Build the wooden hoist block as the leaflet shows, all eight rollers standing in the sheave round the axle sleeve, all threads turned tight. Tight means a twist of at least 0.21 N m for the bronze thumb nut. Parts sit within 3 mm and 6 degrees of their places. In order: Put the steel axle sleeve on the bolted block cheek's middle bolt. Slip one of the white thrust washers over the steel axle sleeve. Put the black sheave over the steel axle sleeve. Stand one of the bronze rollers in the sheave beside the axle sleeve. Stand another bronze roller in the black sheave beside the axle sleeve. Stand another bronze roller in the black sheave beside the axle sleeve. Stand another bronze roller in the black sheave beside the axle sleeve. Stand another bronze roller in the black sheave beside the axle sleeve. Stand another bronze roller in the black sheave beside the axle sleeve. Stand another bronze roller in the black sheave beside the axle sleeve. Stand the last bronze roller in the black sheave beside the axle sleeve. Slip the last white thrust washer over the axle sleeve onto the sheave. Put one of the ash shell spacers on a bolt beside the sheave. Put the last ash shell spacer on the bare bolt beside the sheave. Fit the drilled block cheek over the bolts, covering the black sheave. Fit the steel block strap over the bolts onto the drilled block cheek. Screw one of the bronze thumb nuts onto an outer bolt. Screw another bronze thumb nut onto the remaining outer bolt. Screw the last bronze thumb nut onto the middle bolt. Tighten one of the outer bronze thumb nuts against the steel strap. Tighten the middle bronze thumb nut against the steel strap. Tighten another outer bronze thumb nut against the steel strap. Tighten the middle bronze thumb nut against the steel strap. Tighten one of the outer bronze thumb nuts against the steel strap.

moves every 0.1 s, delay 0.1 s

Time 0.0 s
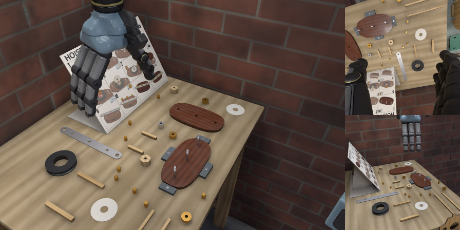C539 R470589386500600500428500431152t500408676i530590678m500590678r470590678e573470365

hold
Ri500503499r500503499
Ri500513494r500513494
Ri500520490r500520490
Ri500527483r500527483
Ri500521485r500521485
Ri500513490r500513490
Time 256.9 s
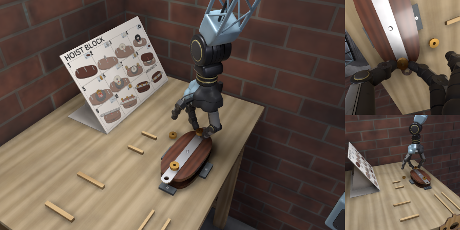C539 R525649419499600500440500580023t500476676i530600673m500522678r470600674e558481369

R499504499
R499504499
R500502500
R501501500
R500502500
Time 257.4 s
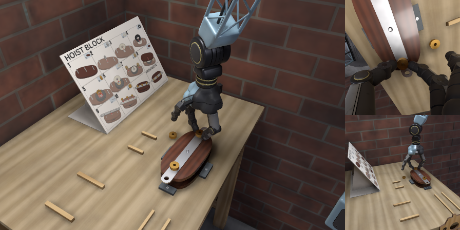C539 R525651419499600500440500580023t500476676i530600673m500522678r470600674e557482369

R500502500
R500502500
R500500500
hold
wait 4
R500500499500509499500t500507498i500498501m500489497r500498501
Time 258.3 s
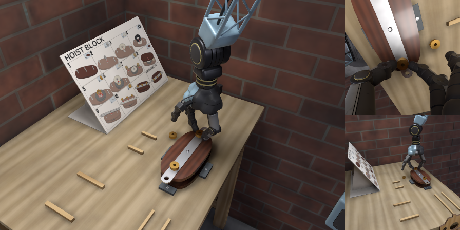C539 R525651419499600500440500580023t500476676i530600673m500522678r470600674e557482369

R500500499500520500500i500497502r500497502
R499501498500534500500i500496502m500488496r500496502
R500500499500547500500
R500500499500551500500i500497501r500497501
R499500499500550501500
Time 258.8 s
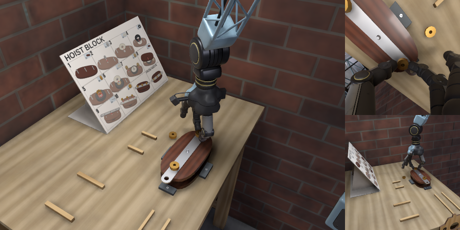C539 R525651418500600500495500600022t500476676i530596675m500522678r470596676e551485361

R499500499500549501500e484511476
R499500499500549500500
R499500499500547500500
R499500500500546501500
R499500500500546501500e486514479
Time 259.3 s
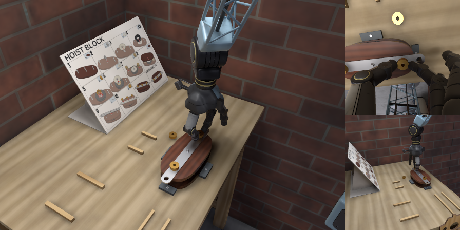C539 R524652418500600500577500563022t500477676i530595676m500522678r470595676e543491349

R499500500500545500500
R499500500500545500500
R499500501500545500500
R499499501500544501500e487516481
R499500501500543501500
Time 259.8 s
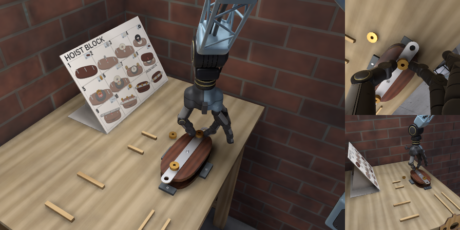C539 R524652418500600500598500481022t500477676i530595676m500522678r470595676e535500338

R500500501500543500500
R500499501500543500500
R500500500500543500500e490517484
R500500501500541501500
R500499500500527501500
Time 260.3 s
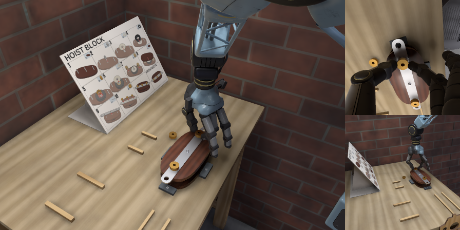C539 R524652418500600500553500415022t500476676i530595676m500522678r470595676e530508330

R500499500500510500500
hold
hold
R500500500500490500500t500506498m500490497
R500501500500479500500t500502499m500496499e503495505
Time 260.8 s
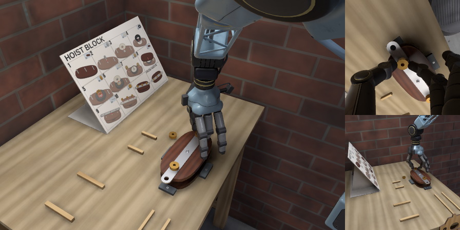C539 R524652418500600500540500408022t500476676i530595676m500522678r470595676e530508329

R500501500500469500500t500499500m500501500
R500501499500461499500
R501500499500458499500t500499500e509486513
R501500500500458500500t500499500m500500499
R500500499500458500500t500497500i500502499m500502500r500502499
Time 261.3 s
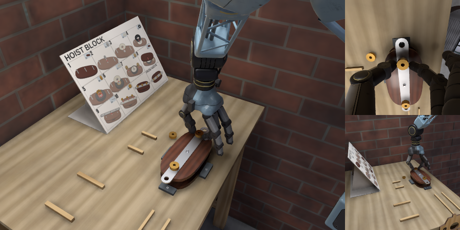C539 R524652418500600500592500460026t500475676i530595676m500524678r470595676e534502336

R501500500500457500500t500497500m500503500e510486515
R501499500500456500500
R501499500500456500500i500507497m500501500r500507496
R501499500500455499500i500515492r500515492
R501500500500455499500i500517490r500517490
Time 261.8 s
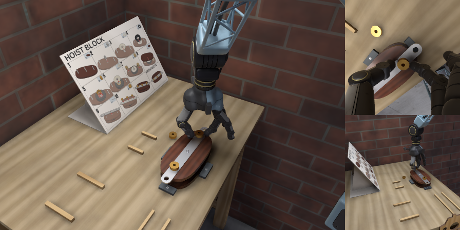C539 R524652418500600500594500534031t500472676i530600673m500526678r470600673e541494346

R501500500500454500500i500516489r500518488e512488519
R501499500500453500500i500512491r500512491
R501499500500453500500i500509493r500509493
R501500500500452500500i500506496r500506496
R501500501500451499500i500504497
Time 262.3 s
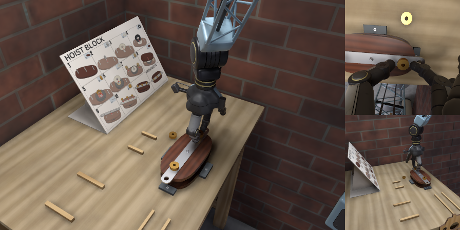C539 R524652418500600500531500595032t500472676i530622659m500526678r470622659e548487358

R501499501500450499500
R500500500500449500500e515492522
R501500501499447500500
R501500501499446499500
R500499501500446500500
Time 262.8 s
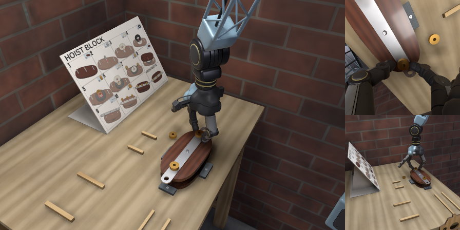C539 R525652418500600500437500578032t500472676i530624657m500526678r470624657e557483370

R500499501500446500500
R500500500500446500500
R499500501500445500500e514498520
R500500501500443500500
R500500500500443499500
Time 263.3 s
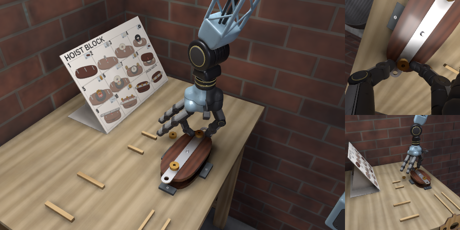C539 R524652419500600500404500471032t500472676i530624657m500526678r470624657e565480382

R500500500500443499500
R499500500499443500500
R499500500499444500500
R500500500500444500500e513501520
R500500499500443500500
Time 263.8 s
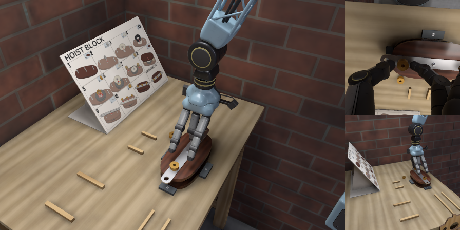C539 R524652419500600500482500402032t500472676i530624657m500526678r470624657e573481394

R500500498500443500500
R500501500500454500500
R500500500500477500500
hold
hold
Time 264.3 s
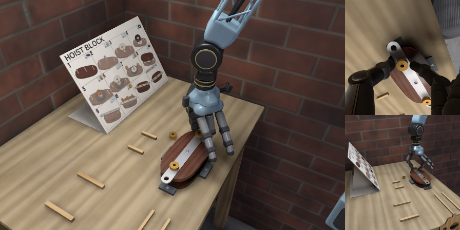C539 R524652419500600501546500411032t500472676i530624657m500526678r470624657e579482402

R500500500
Rt500503500m500497500
R499501500500502500500t500505500m500496500
R499501501500503500500t500505500m500496500
R499500501500503500500t500505500m500496500
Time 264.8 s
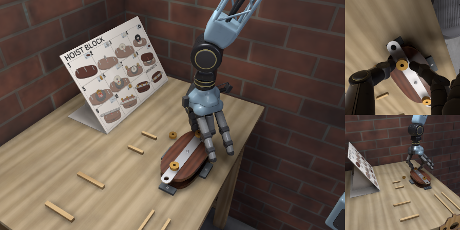C539 R524652419500600501544500410026t500474676i530624657m500524678r470624657e578482402

R500500500500507500500t500501500m500498500
R501500500500515500500t500503499i500498502m500493498r500498502
R501500500500528500500t500506497i500493506m500489496r500493506e492498488
R501500500500543501500t500507497i500493506m500488496
R501499501500553501500t500508497i500492506m500488496r500492506
